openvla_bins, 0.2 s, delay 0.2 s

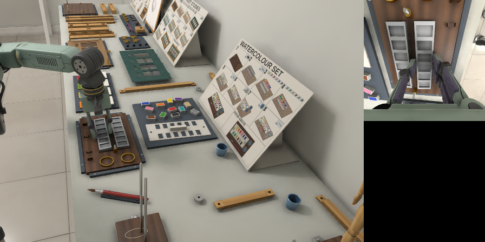R -265 28 1019, 0 80 60, -95 19 -26, 37. Base. Camera 667, 7 -81 -58

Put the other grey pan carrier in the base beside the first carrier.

128 129 129 128 127 129 63 128 128 128
